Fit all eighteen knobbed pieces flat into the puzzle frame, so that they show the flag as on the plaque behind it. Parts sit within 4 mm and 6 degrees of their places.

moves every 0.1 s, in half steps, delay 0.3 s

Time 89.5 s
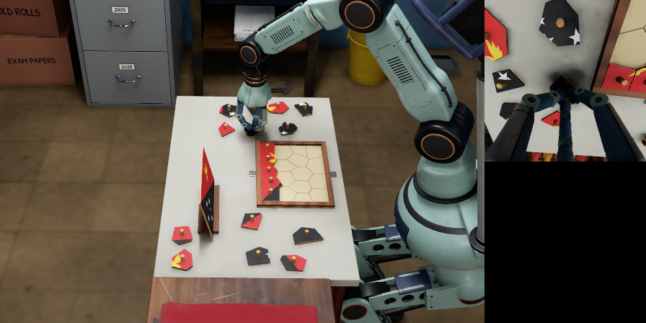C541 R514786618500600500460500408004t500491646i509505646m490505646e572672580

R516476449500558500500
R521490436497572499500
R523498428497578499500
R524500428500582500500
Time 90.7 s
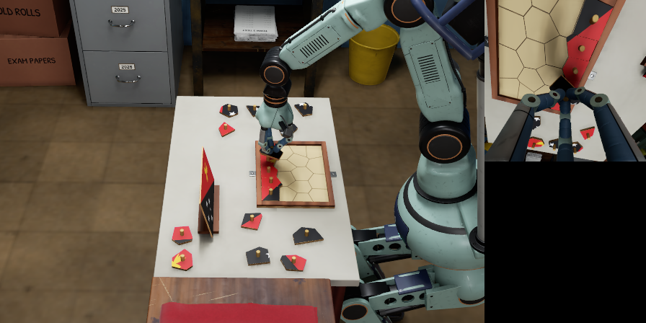C541 R526778580500600501404500528004t500491646i509505646m490505646e590660565

R523500430499580498500
R519500439497570499500
R515506451498556501500
R512516464498542501500
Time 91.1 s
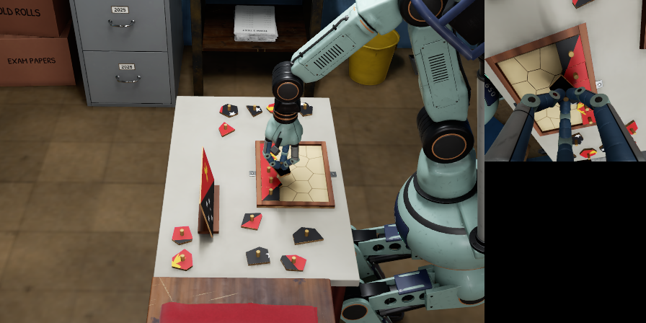C541 R531778566500600501432500573004t500491646i509505646m490505646e596658562

R509524476498528501500
R505528487500516500500
R501526493
R499520498
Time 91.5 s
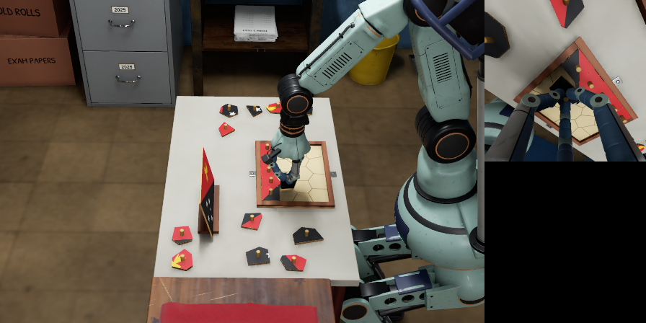C541 R534780555500600500472500596004t500491646i509505646m490505646e597657561

R500512500
hold
hold
hold
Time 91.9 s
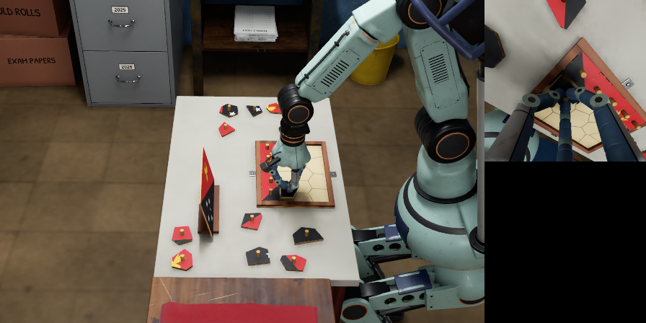C541 R535785553500600500476500597004t500491646i509505646m490505646e594659561

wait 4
R500504500500504500500
R500506500
R500508500500502500500
R500508500
R497506499
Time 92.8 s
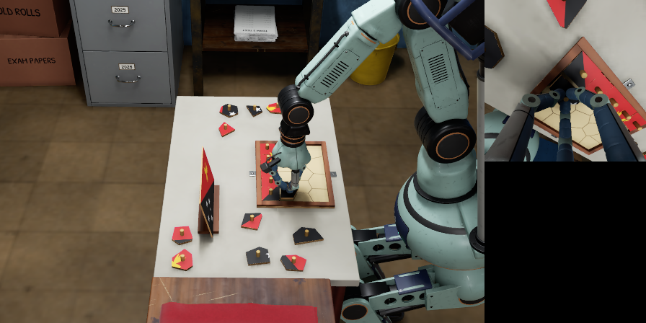C541 R535785554500600500476500597004t500491646i509505646m490505646e593659561

R495506498
R495506498
hold
R499502498
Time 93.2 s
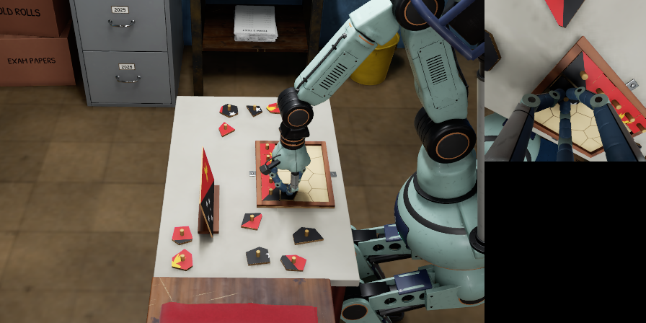C541 R535787554500600500478500598004t500491646i509505646m490505646e592659561

hold
R500502500
hold
Rt500509496i487494493m512493493
Rt500503499i495498498m504498498
